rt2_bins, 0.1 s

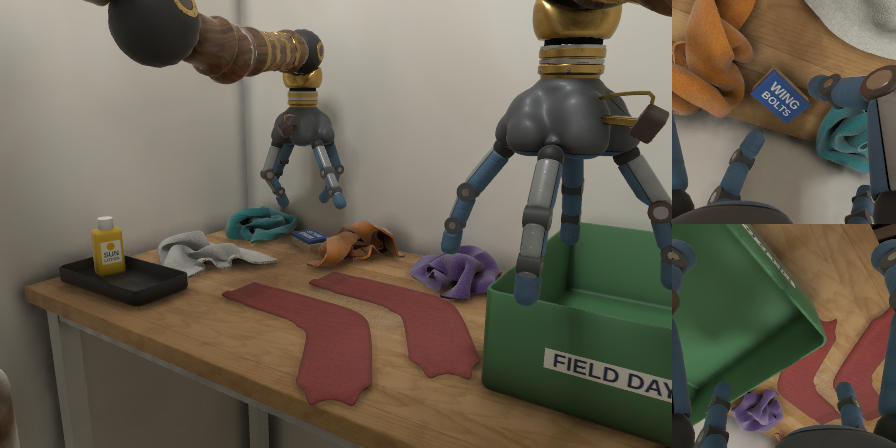R 417 -382 163, 0 0 -100, 0 100 0, 195, tips 0 -110 179, 109 0 179, 0 109 179, -109 0 179. L 743 155 112, -1 0 -100, -88 47 0, 70, tips 0 45 179, 141 0 162, 0 -45 179, -146 0 157. Base. Camera -181 -480 339, 83 50 -25, 52 -86 0

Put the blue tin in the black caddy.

0 128 128 128 128 128 128 0 128 128 128 128 128 128 128 128 128 128 128 128 130 128 126 128 128 128 164 128 128 128 128 128 128 128 128 128 128 128 128 128 128 128
